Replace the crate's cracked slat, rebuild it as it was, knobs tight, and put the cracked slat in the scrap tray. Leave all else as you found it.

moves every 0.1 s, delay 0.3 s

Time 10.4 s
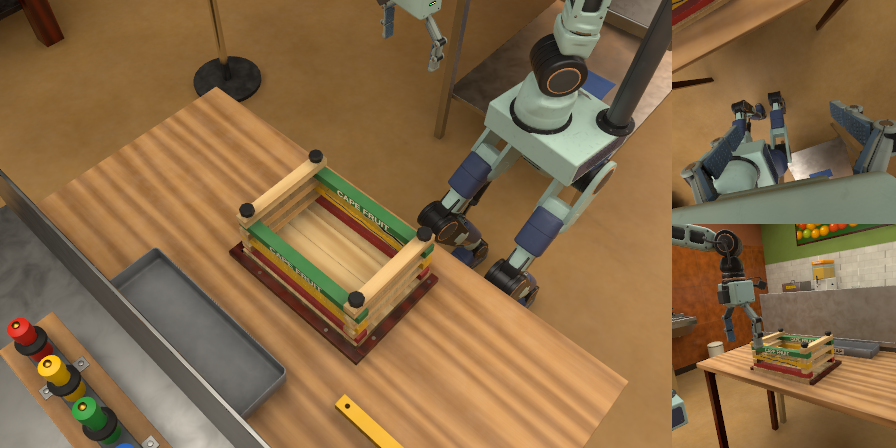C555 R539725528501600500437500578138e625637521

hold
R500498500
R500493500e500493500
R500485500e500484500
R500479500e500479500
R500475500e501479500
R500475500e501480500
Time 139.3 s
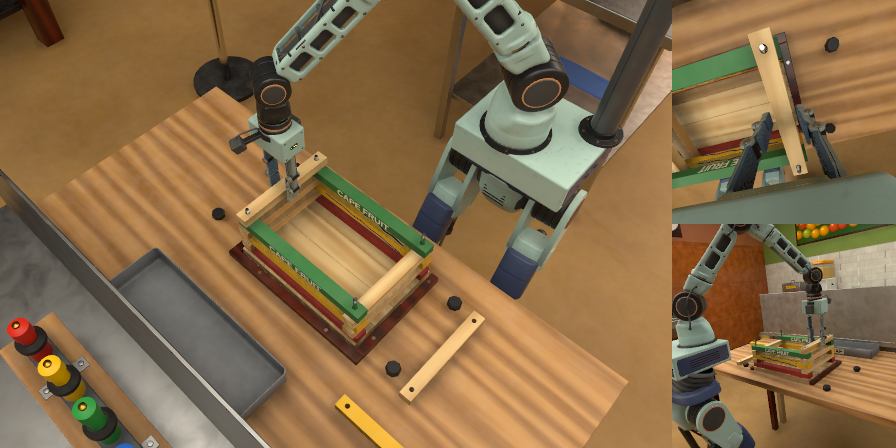C555 R470751453500600500428500569031e536624469

hold
hold
hold
hold
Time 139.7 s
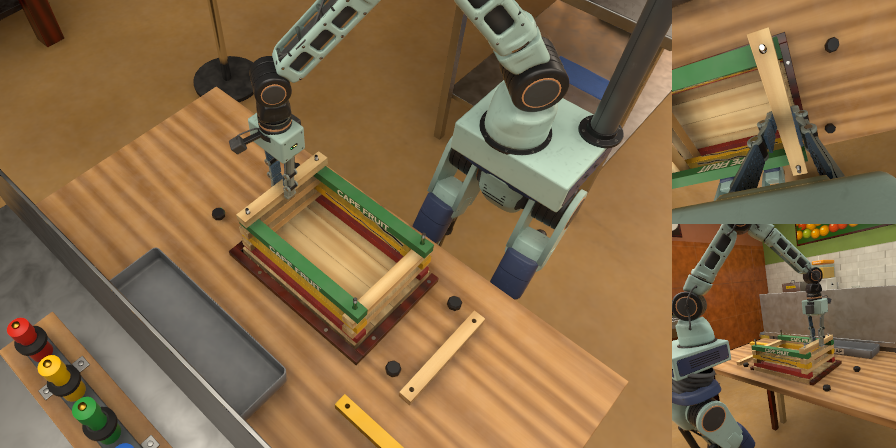C555 R470751453500600500428500569027e536624469

R500489500
R500478500
R500469500
R500468501
R495477504
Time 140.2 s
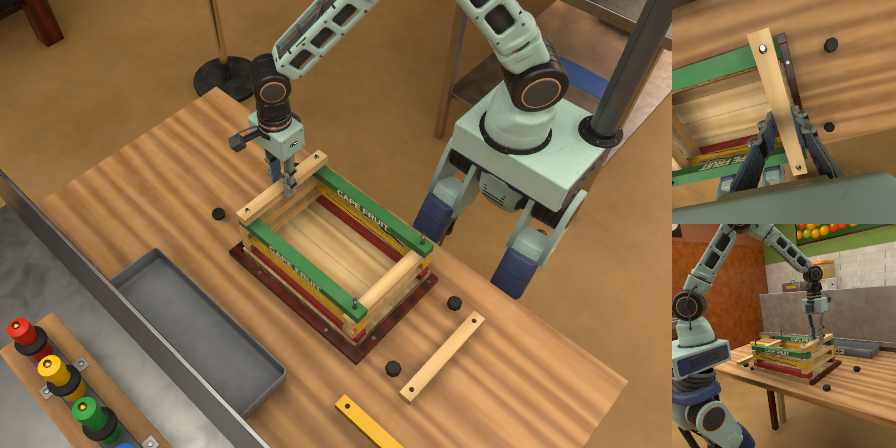C555 R470746453500600500428500569027e538622469

R488490510
R477508519
R468520527
R464529530
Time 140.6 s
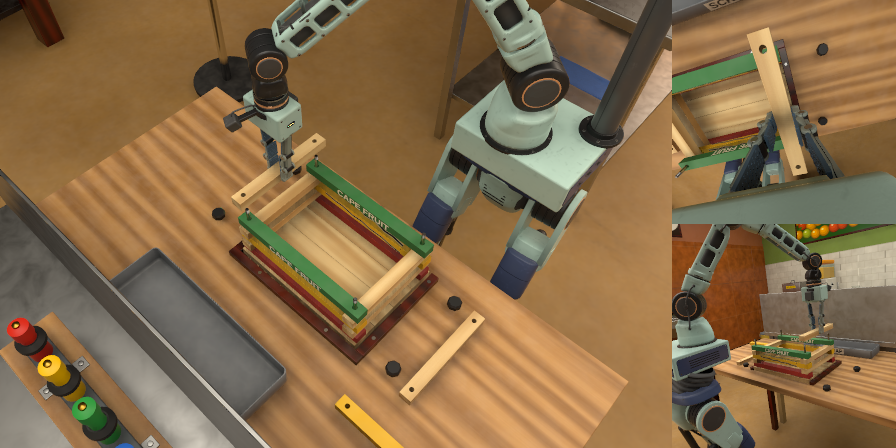C555 R468737455500600500428500569027e541620470

R463532532
R463536531
R465537530
R466539528
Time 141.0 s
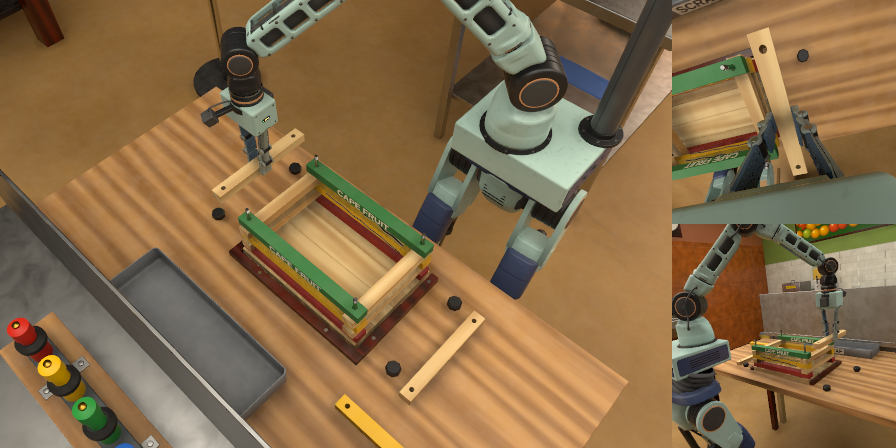C555 R453748467502600500428501569027e527631475

R468541527
R473544523
R479544518
R488537509
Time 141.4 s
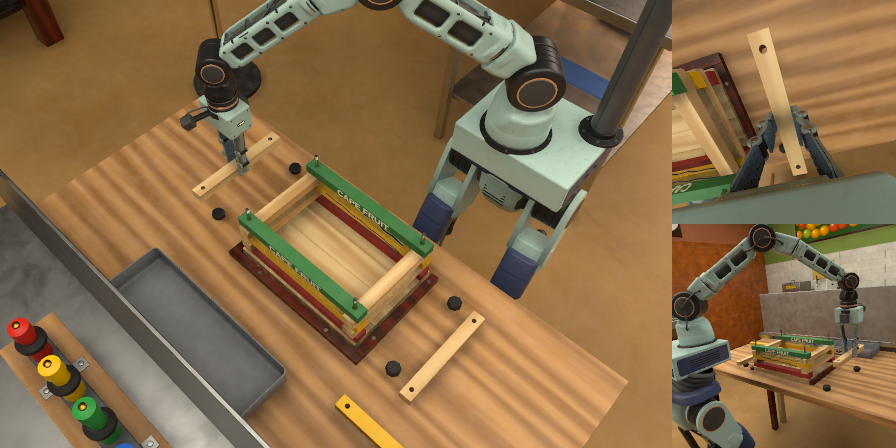C555 R439764479502600500428501569027e514649480

R495528502
R499519499
R500512499
R500505500
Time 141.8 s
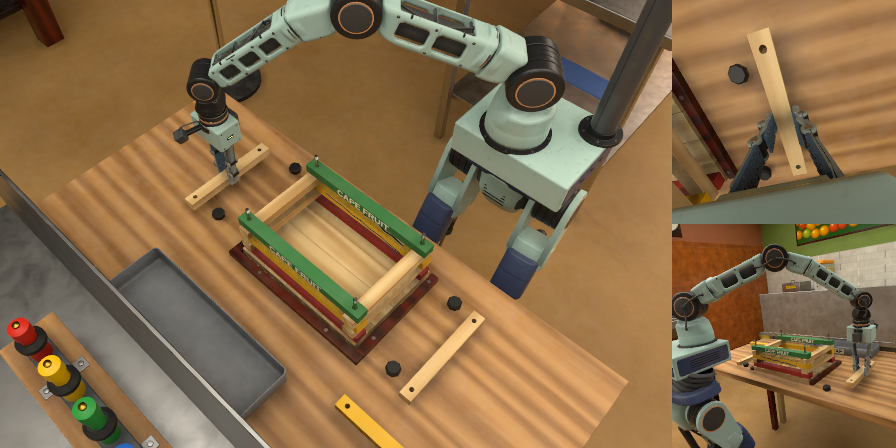C555 R433781484501600500428501569027e507664483

hold
hold
R500500500500500500525
hold
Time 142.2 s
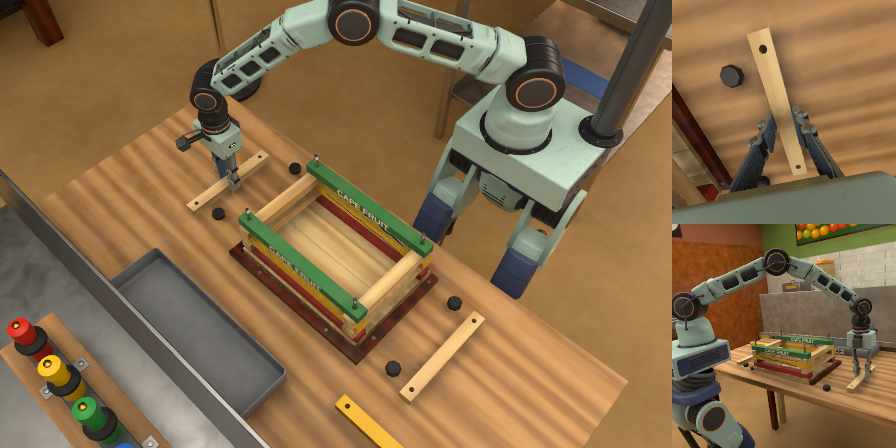C555 R433784484500600500428500569027e506665483

hold
hold
hold
hold
R500494500
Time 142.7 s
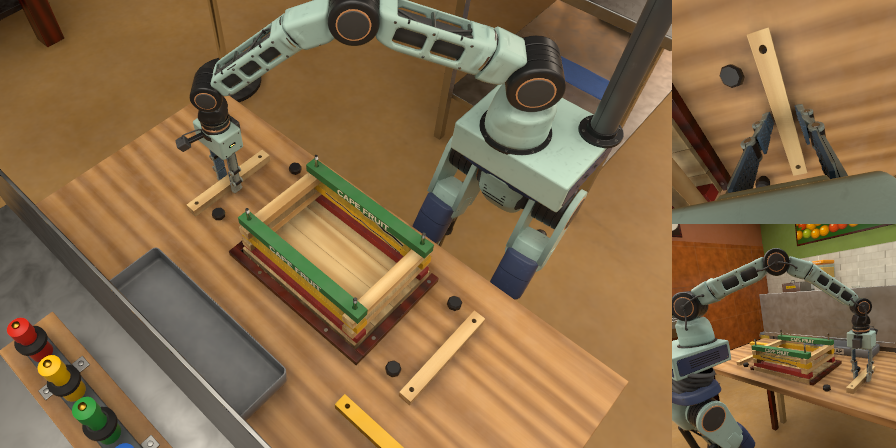C555 R433784484500600500428500569052e506665483

R500483500
R503468495500504500500
R508457487500510500500
R514452478500517500500
